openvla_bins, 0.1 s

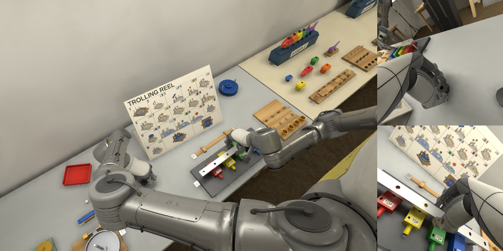R 196 104 995, 2 57 82, -60 -65 47, 20, tips 16 32 134, 26 68 135, 7 69 135, -11 46 60. L -190 239 977, 1 58 81, -99 -10 8, 23, tips 15 -29 134, 26 -69 135, 6 -68 135, -11 -47 60. Base. Camera 952, -1 -58 -81

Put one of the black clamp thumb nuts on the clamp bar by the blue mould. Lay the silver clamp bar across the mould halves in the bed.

128 128 128 128 128 128 12 128 128 128 128 128 128 128 128 128 128 128 128 128 128 128 128 128 128 19 128 128 128 128 128 128 128 128 128 128 128 128 128 128 128
